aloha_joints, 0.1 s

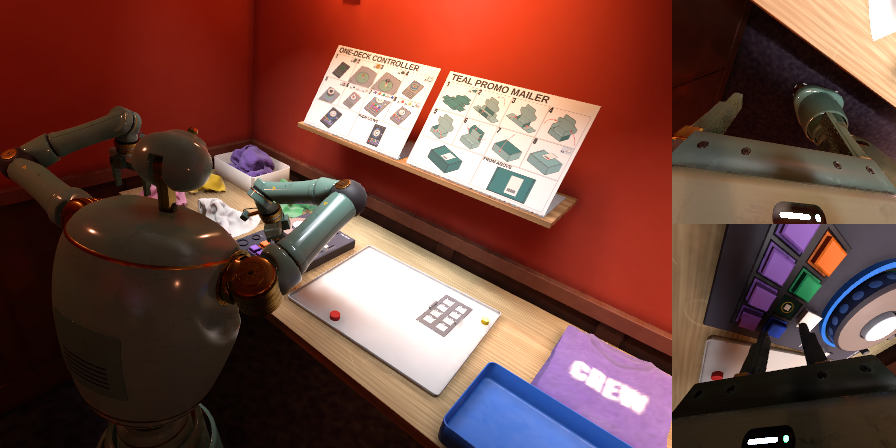R joints 127 19 -110 112 -119 99 -58, 483 -86 89, 26 -21 -94, 87 47 13, 41. L joints 170 83 -130 122 165 -141 94, 366 399 199, 0 1 -100, 0 -100 -1, 110. Torso joints 228. Base. Camera -504 -637 826, 81 32 -49, 42 -90 11
[2.969, 1.445, -2.266, 2.125, 2.880, -2.454, 1.642, 1.00, 2.223, 0.325, -1.928, 1.955, -2.072, 1.735, -1.012, 0.37, 0.228, 0.000, 0.000, 0.000]

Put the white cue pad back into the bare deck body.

[2.969, 1.446, -2.266, 2.125, 2.880, -2.455, 1.642, 1.00, 2.250, 0.300, -1.966, 1.962, -2.107, 1.703, -1.121, 0.37, 0.228, 0.000, 0.000, 0.000]
